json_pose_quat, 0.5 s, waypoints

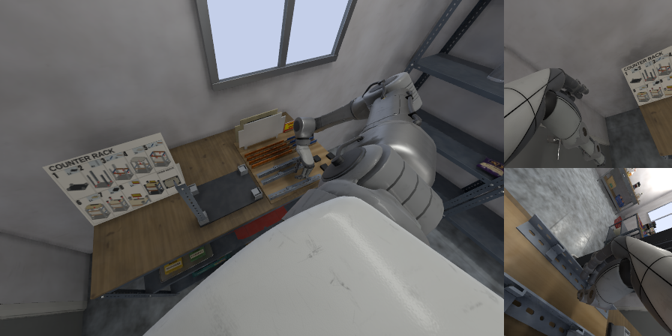R 313 -545 903, 9 33 -94, -97 26 0, 17, tips 16 34 134, 25 67 136, 6 67 135, -12 68 131. L 537 440 1434, 0 0 -100, -100 0 0, 104, tips 9 10 133, 25 -112 135, 7 -113 135, -11 -113 131. Base. Head -42 53. Camera 109 -50 1592, 44 -40 -80, -67 -74 0
{"right": {"position": [0.313, -0.545, 0.903], "rotation": [0.138, -0.599, 0.782, 0.105], "gripper": 0.017, "thumb": [0.016, 0.034, 0.134], "index": [0.025, 0.067, 0.136], "middle": [0.006, 0.067, 0.135], "ring": [-0.012, 0.068, 0.131]}, "left": {"position": [0.537, 0.440, 1.434], "rotation": [0.001, 0.707, -0.707, -0.001], "gripper": 0.104, "thumb": [0.009, 0.010, 0.133], "index": [0.025, -0.112, 0.135], "middle": [0.007, -0.113, 0.135], "ring": [-0.011, -0.113, 0.131]}, "base": [0.000, 0.000, 0.000], "head": [-0.732, 0.927]}

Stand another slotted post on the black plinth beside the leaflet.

{"right": {"position": [0.355, -0.576, 0.903], "rotation": [0.139, -0.602, 0.779, 0.104], "gripper": 0.018, "thumb": [0.016, 0.033, 0.134]}, "left": {"rotation": [0.001, 0.707, -0.707, 0.000]}}
